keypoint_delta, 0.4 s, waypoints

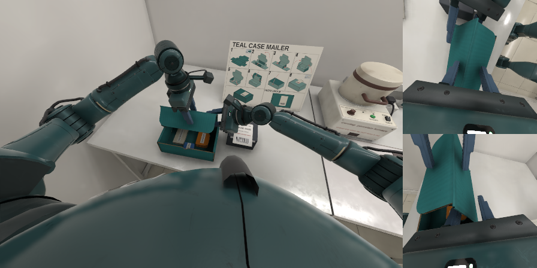R 30 440 395, -76 53 38, 17 -40 90, 37. L -35 387 364, 21 98 0, -19 4 -98, 48. Base. Head 11 54. Camera 1339, 0 81 59, 100 0 0

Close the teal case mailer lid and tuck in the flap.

R535502481496512474505490525 L500503501502499505500499496 B500500500
